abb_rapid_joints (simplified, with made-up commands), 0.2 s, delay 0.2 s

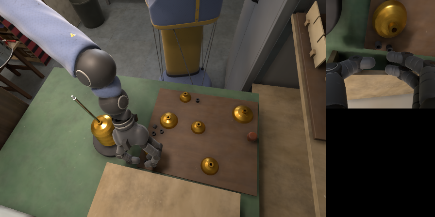R joints 117 41 -122 103 -52 -3 66, 907 -231 998, 44 12 -89, 6 98 17, 20, tips 0 -22 159, 15 21 160, -15 20 160. Torso joints 652. Base. Camera 1039 -103 1624, -47 -7 -88, 5 99 -10
MoveAbsJ [116.8,41.0,-122.5,102.7,-52.5,-2.8,66.4], v10, fine, tool0;
g_MoveTo 20.2;
Set_thumb [0.0,-22.1,158.7];
Set_index [15.2,20.7,160.0];
Set_middle [-15.2,20.5,160.3];
Set_torso [651.9];
Set_base [0.0,0.0,0.0];

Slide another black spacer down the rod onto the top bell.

MoveAbsJ [115.3,41.1,-123.1,102.8,-50.8,-4.4,66.0], v30, fine, tool0;
Set_thumb [0.0,-22.3,158.8];
Set_index [15.2,20.8,160.3];
Set_middle [-15.2,20.8,160.5];
Set_torso [653.6];
Set_base [0.1,0.0,0.0];
